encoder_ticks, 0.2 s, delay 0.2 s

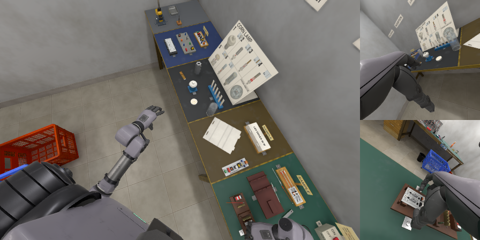R joints -21 38 96 64 -100 -134, 167 -429 24, -1 0 -100, -72 69 1, 32, tips 15 14 110, 24 79 111, 5 43 74, -11 40 66, -27 37 60. L joints -29 6 124 1 -38 5, 380 291 160, 34 0 -94, -94 0 -34, 96, tips 15 12 123, 26 -105 124, 5 -106 125, -16 -106 122, -40 -102 103. Torso joints 598. Base. Camera 208 29 885, 31 19 -93, 52 -85 0
1805,2482,3140,2773,912,522,32,15,14,110,24,79,111,5,43,74,-11,40,66,-27,37,60,1720,2115,3459,2056,1615,2106,96,15,12,123,26,-105,124,5,-106,125,-16,-106,122,-40,-102,103,598,0,0,2048

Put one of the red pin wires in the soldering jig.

1766,2554,3236,2852,921,599,32,16,14,109,24,78,110,5,43,75,-12,40,66,-27,37,60,1720,2115,3459,2056,1615,2107,96,15,12,123,26,-105,124,5,-106,125,-16,-106,122,-40,-102,103,598,0,0,2048
